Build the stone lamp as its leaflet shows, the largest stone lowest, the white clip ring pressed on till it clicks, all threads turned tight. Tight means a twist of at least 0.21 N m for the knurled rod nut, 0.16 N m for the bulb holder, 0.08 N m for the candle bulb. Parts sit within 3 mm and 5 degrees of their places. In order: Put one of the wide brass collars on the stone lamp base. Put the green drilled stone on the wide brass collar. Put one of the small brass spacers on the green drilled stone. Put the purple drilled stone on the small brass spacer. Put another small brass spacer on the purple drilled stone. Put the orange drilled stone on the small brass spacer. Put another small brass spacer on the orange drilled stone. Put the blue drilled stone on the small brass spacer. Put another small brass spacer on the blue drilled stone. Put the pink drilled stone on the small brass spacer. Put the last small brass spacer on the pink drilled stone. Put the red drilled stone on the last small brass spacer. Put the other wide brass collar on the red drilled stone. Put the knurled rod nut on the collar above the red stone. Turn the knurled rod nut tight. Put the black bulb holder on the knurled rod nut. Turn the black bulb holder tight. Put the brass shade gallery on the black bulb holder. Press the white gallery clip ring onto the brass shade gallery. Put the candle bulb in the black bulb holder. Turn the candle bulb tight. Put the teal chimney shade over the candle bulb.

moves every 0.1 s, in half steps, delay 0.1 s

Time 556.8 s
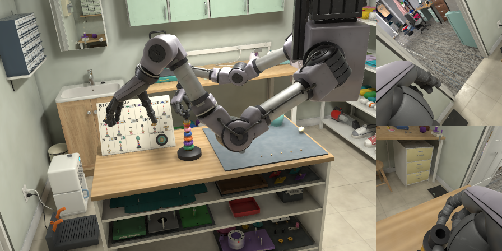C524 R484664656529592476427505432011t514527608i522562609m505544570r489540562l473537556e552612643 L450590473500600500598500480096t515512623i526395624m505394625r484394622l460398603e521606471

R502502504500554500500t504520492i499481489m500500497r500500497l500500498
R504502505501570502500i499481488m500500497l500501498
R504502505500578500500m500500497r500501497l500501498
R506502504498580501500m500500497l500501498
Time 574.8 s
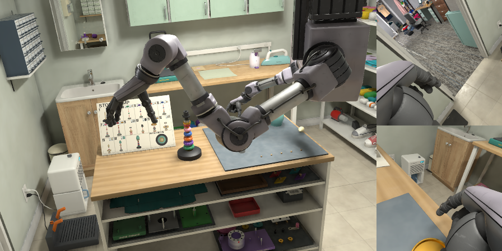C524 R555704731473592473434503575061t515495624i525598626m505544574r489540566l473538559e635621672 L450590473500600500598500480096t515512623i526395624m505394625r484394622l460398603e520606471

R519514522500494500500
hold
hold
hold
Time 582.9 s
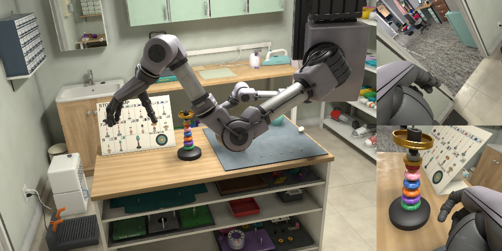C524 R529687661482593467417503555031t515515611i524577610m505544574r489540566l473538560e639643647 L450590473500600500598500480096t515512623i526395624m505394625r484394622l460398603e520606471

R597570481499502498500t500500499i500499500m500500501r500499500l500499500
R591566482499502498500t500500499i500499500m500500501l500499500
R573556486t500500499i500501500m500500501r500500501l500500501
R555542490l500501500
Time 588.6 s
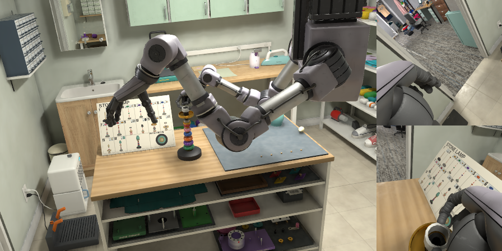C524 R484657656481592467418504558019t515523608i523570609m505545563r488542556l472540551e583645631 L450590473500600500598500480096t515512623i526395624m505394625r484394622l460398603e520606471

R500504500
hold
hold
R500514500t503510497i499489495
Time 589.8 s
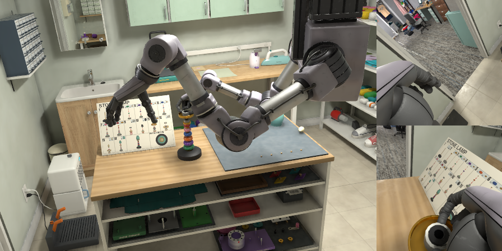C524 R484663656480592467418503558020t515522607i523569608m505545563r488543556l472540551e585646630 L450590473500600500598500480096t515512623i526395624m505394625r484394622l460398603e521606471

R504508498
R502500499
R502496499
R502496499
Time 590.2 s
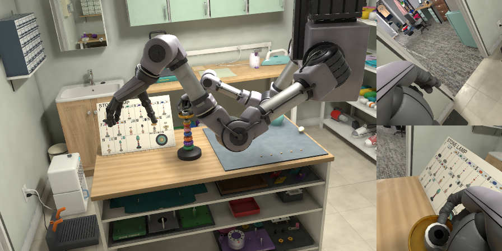C524 R484663656481592467418504558020t515522608i523569609m505545563r488543556l472540551e585646631 L450590473500600500598500480096t515512623i526395624m505394625r484394622l460398603e520607471

hold
hold
R500496500t503516494i499483492
R500494500t503512496i499486494
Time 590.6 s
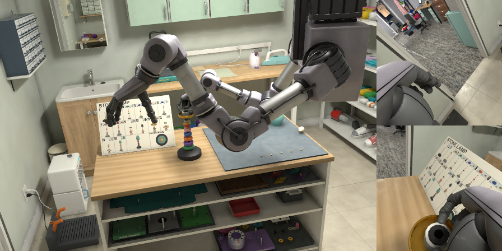C524 R484663656481592467419504558019t514524608i523570610m505545563r488543556l472540551e585646630 L450590473500600500598500480096t515512623i526395624m505394625r484394622l460398603e520606471

R500492500t502509497i499489495
R500490500t502507498i499490496
Rt502506498i499491496
Rt502505498i499492496
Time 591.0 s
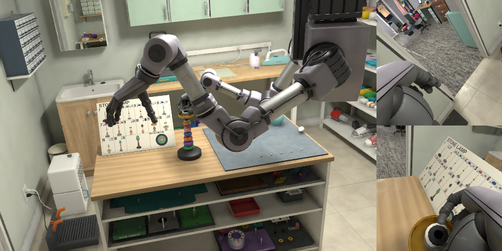C524 R484662656482592467419505558019t514524609i523570610m505545563r488543556l472540551e585646631 L450590473500600500598500480096t515512623i526395624m505394625r484394622l460398603e520606471

Ri499492497
Rt503504498i500493497
Rt502503499i500495498
Rt501501499i500498499
Rt499500500i500500499
Rt499499500i500500499
Ri500501500
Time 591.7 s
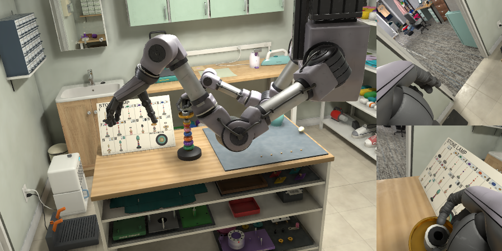C524 R484661656481592467418504558021t514522609i523571610m505545563r488543556l472540551e584646631 L450590473500600500598500480096t515512623i526395624m505394625r484394622l460398603e520606471

R500500500t500499500
Rt500497500i500504500
Rt500495500i500504500m500499503r500499503l500499502
Rt501496500m500500506r500498506l501498505
Rm500500506r500497507l501498506
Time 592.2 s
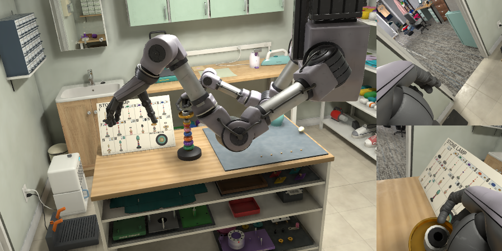C524 R484661656481592467418504558026t514519609i523575610m505544564r488543557l472539552e584646631 L450590473500600500598500480096t515512623i526395624m505394625r484394622l460398603e521606471

R501500502i500500499m500500506r500498506l500499505
R508494516m500499505r500499504l500500504
R515484533m500499504
R521464541i500501500m500499503r500500502
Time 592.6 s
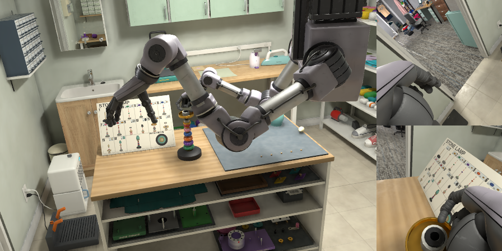C524 R485660658481592467418504558027t515517609i523575609m505544572r489540565l473538558e585646632 L450590473500600500598500480096t515512623i526395624m505394625r484394622l460398603e520606471

R519448535
R511448524m500500501
R504458509
R500480500
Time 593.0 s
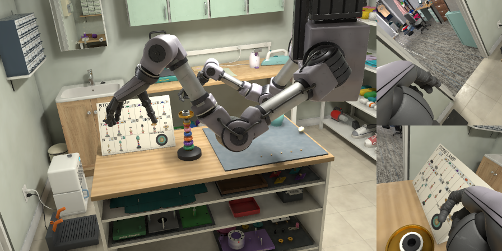C524 R488650665481592467418504558027t515517609i524576609m505543574r489540566l473538559e587642642 L450590473500600500598500480096t515512623i526395624m505394625r484394622l460398603e520606471

R500492500
hold
R500500500
B500501499
B502509494
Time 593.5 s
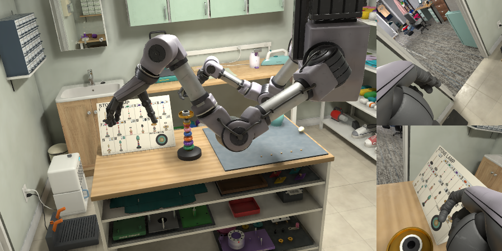C524 R488649664481592467418504558028t515517609i524576609m505543574r489540566l473538559e586642643 L450590473500600500598500480096t515512623i526395624m505394625r484394622l460398603e520606471

B505523484
B508538474
B510549467
B511554463
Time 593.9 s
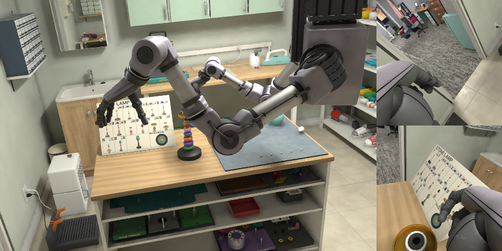C524 R490648661480592468422504562028t515517609i524576609m505543574r489540566l473538559e587642636 L442590472500600500597500475096t515512623i526395624m505394625r484394622l460398603e514606467

B511552464
B509544470
B507532477
B504516488
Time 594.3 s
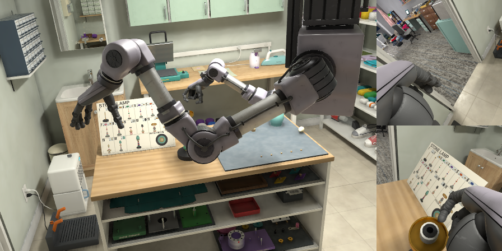C524 R493649653476592470428504569028t515517609i524576609m505543574r489540566l473538559e587642618 L426590470500600500594500465096t515512623i526395624m505394625r484394622l460398603e497606458

hold
hold
hold
hold
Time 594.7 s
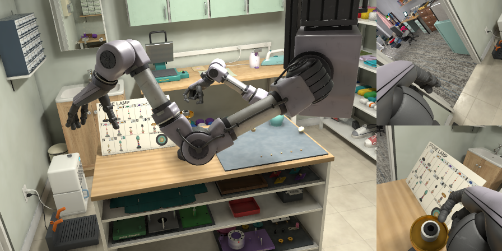C524 R494649653476592470429504570028t515517609i524576609m505543574r489540566l473538559e586642615 L424590471500600500593500464096t515512623i526395624m505394625r484394622l460398603e493606457

hold
R520506506504506500500
R545516512509514500500
R575528518515522499500
R595534524522530499500
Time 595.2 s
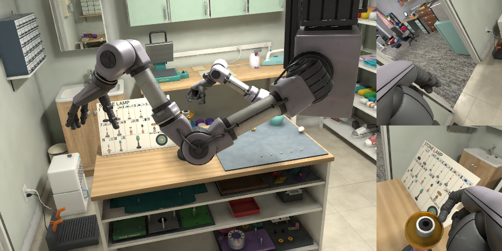C524 R498650654475593474432502574028t515517609i524576609m505543574r489540566l473538559e592643615 L424590470500600500593500464096t515512623i526395624m505394625r484394622l460398603e494606457

R610540528526532499500
R616544532528532498500
R619544533529526495500
R616544532527522492500
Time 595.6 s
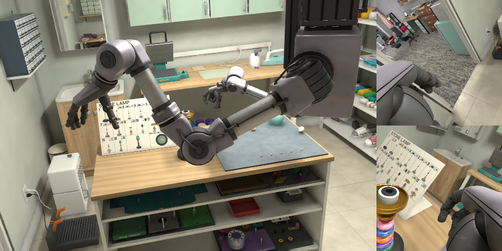C524 R520658661472596497451488586028t515517609i524576610m505543574r489540566l473538559e617646614 L424590470500600500593500464096t515512623i526395624m505394625r484394622l460398603e494606457

R614544531528518489500
R614544531530514488500
R612542531530504484500
R615544534531494477500
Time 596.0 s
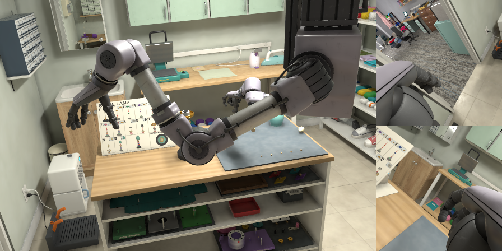C524 R545667668480596521461473588028t515517609i524576609m505543574r489540566l473538559e643638615 L424590470500600500593500464096t515512623i526395624m505394625r484394622l460398603e494606457

R612544536531488472500
R611544539532486470500
R603540545530476466500
R593536547527466463500
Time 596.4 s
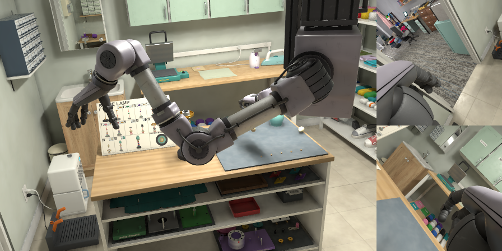C524 R570676677496590542449461577028t515517609i524576609m505543574r489540566l473538559e662618623 L424590470500600500593500464096t515512623i526395624m505394625r484394622l460398603e494606457

R579532551522460463500
R575530556522460463500
R575528571519468474500
R582532581512478483500
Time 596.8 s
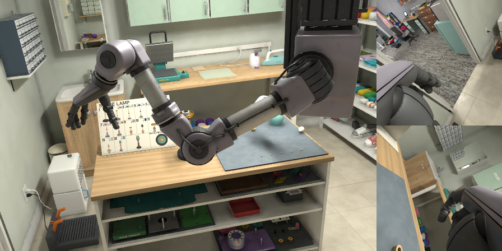C524 R588683688505580560421466551028t515517609i524576609m505543574r489540566l473538559e662595638 L424590470500600500593500464096t515512623i526395624m505394625r484394622l460398603e494606457

R594536569505490487500
R609540544500502487500
R615542519497510488500
R620544506493516490500
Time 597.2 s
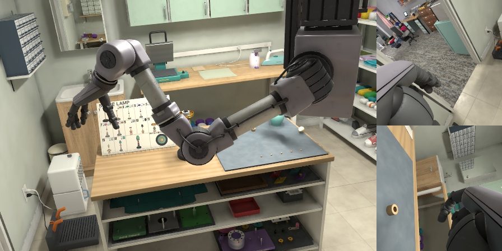C524 R608690702508576565413473542028t515517609i524576609m505543574r489540566l473538559e661591640 L424590470500600500593500464096t515512623i526395624m505394625r484394622l460398603e494606457

R621546499491518491500
R616544497493516490500
R611542497493516490500
R600538497493516490500
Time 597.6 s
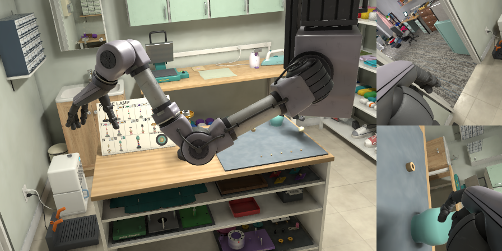C524 R634700703520578559417482552028t515517609i524576609m505543574r489540566l473538559e667595633 L424590470500600500593500464096t515512623i526395624m505394625r484394622l460398603e494606457

R572528499497510493500
R550520499497506495500
R526508499
hold
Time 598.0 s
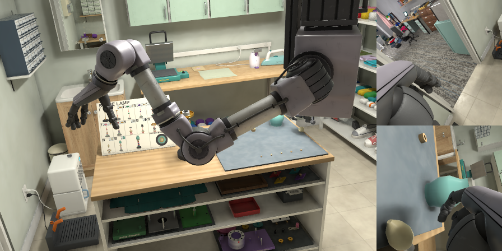C524 R651706702529579555421488559028t515517609i524576609m505543574r489540566l473538559e670600628 L424590470500600500593500464096t515512623i526395624m505394625r484394622l460398603e494606457

R500500500500502500500
hold
hold
R491512491
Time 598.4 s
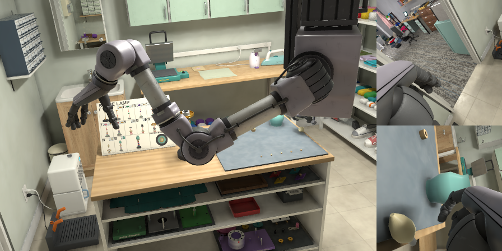C524 R653707702530579554421488560028t515517609i524576610m505543574r489540566l473538559e670600628 L424590470500600500593500464096t515512623i526395624m505394625r484394622l460398603e494606457

R484524481
R484536481
R490540489500498500500
R496540495
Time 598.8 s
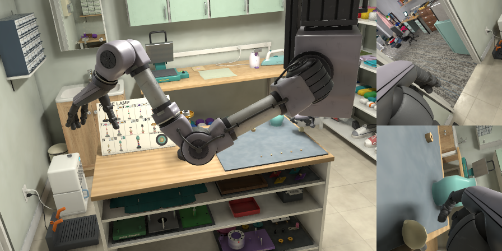C524 R650711699530579554421488561028t515517609i524576609m505543574r489540566l473538559e671605625 L424590470500600500593500464096t515512623i526395624m505394625r484394622l460398603e494606457

R498538496t501503499i500498500
R500524500t501506499i500495500
R500512500
Rt500504500i500495500
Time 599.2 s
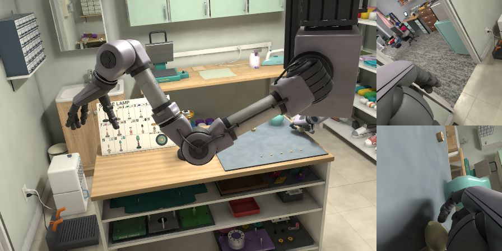C524 R650719698529578555421488560024t515520608i523574609m505543574r489540566l473538559e668613622 L424590470500600500593500464096t515512623i526395624m505394625r484394622l460398603e494606457

Rt500498500i500495500
Ri500495500
Ri500495500
Ri500495500
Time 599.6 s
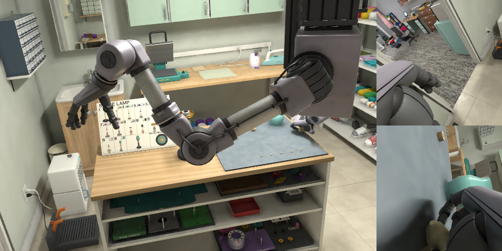C524 R650719698529579554421488560020t516520608i523568609m505544574r489540566l473538559e667614622 L424590470500600500593500464096t515512623i526395624m505394625r484394622l460398603e494606457

Ri500495500
Rt500503500i500499499
Rt500505499i500497498m500500498r500500498l500500499
Rt501508499i500495497m500500497r500500497l500500497
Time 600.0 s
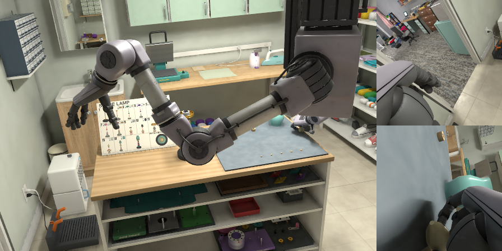C524 R649719698529579554421488560019t516520608i522564610m505543574r489540566l473538559e667614622 L424590470500600500593500464096t515512623i526395624m505394625r484394622l460398603e494606457

R501502497m500500497
Rt500505499m500500497r500500497
R500502500t500502499i499496499m500500497r500500497l500500498
R500496500t501503499i500495499m500500497l500500498
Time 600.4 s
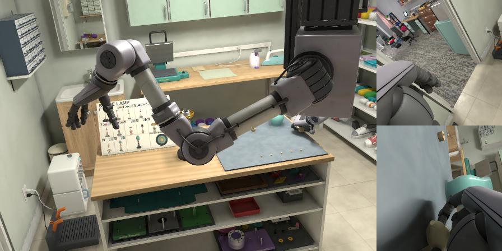C524 R650719698529579554421488560016t515523608i523565609m505544570r489540563l473538556e667614621 L424590470500600500593500464096t515512623i526395624m505394625r484394622l460398603e494606457

R500476500t501501499i500496499m500500497r500500497l500500498
R492456502r500501498l500501498
R464444499499498503500
R431444495501496506500t501502499i500495498r500501499
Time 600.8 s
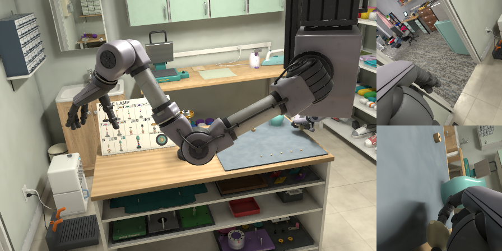C524 R649714698529579554421488560016t515523608i523565610m505544567r489540559l473538554e670609623 L424590470500600500593500464096t515512623i526395624m505394625r484394622l460398603e494606457

R404450492500496509500t501503499i500494498m500501499r500501499
R387452489499496512500m500501498r500501498l500501499
R381454487499494512500t500504498i499493497
R380452484499494512500t500503498m500500498r500501498l500501498
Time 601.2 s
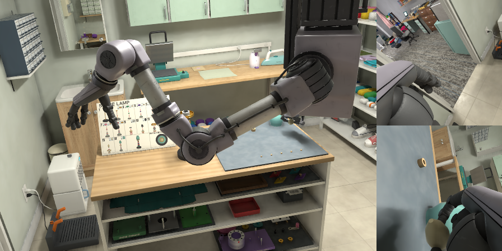C524 R630703697523581554420484558016t516524609i523565610m505544566r488542558l473539553e669599630 L424590470500600500593500464096t515512623i526395624m505394625r484394622l460398603e494606457

R380452479496496506500t500504499m500500498
R380452475492498502500t501501499i500495498m500500499
R381452472489500501500i500496498m500500501r500499501l500500501
R383450471486504504500m500500502r500499502l500499502
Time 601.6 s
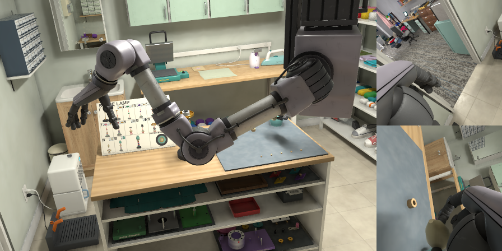C524 R605693692518584552419483556016t515524609i523565610m505545563r488543556l472540551e663593638 L424590470500600500593500464096t515512623i526395624m505394625r484394622l460398603e494606457

R386452474480512514500m500500503
R384452475475520523500r500500502
R385452476474522525500l500500501
R383454476471518527500t500502499i500494498
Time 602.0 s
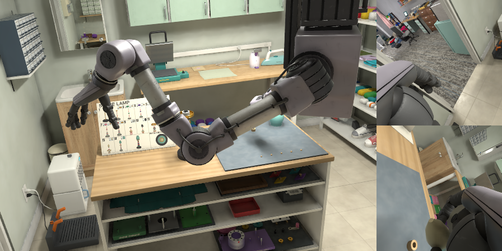C524 R580683686514591538426484565016t516524608i523566610m505545566r488542558l473539553e657594642 L424590471500600500593500464096t515512623i526395624m505394625r484394622l460398603e494606457

R384454479470510525500m500500499r500500499l500500499
R383452482467504524500t500503499i499493498m500500498r500500498l500501498
R386454483466498522500t500501499i499495498
R382452484465496521500m500499500r500499500l500500501
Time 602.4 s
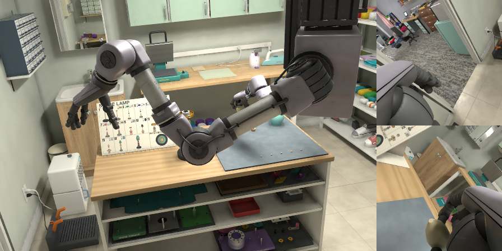C524 R555674680499599515435488575016t516524608i523565610m505545566r488542558l472539552e650614636 L424590470500600500593500464096t515512623i526395624m505394625r484394622l460398603e494606457

R382454484465490521500i500496498r500500501
R381454483464482521500m500500502
R384454484461480520500r500500501
R382454484459478521500t501502499i500495498
